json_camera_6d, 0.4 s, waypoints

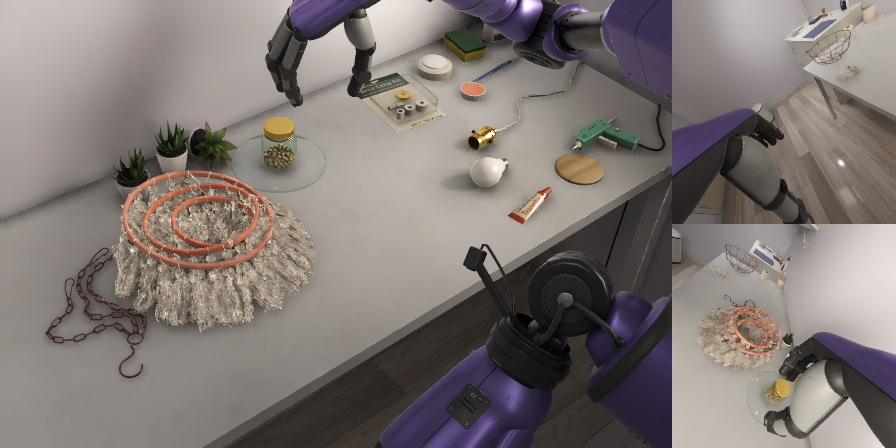R -21 -257 1745, -4 74 67, -97 13 -20, 88, tips 26 25 218, 37 139 219, 7 139 219, -22 140 213, -48 143 191. L 101 339 1107, -4 74 67, 78 -40 48, 168, tips 26 18 216, 37 -182 218, 7 -183 219, -22 -184 213, -49 -181 180. Camera 1935, 4 -74 -67
{"right": {"position": [-0.021, -0.257, 1.745], "rotation": [0.231, 0.659, -0.716, -0.972, 0.128, -0.195], "gripper": 0.088, "thumb": [0.026, 0.025, 0.218], "index": [0.037, 0.139, 0.219], "middle": [0.007, 0.139, 0.219], "ring": [-0.022, 0.140, 0.213], "little": [-0.048, 0.143, 0.191]}, "left": {"position": [0.101, 0.339, 1.107], "rotation": [-0.623, -0.541, 0.566, 0.782, -0.397, 0.481], "gripper": 0.168, "thumb": [0.026, 0.018, 0.216], "index": [0.037, -0.182, 0.218], "middle": [0.007, -0.183, 0.219], "ring": [-0.022, -0.184, 0.213], "little": [-0.049, -0.181, 0.180]}}

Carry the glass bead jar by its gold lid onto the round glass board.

{"done": true}
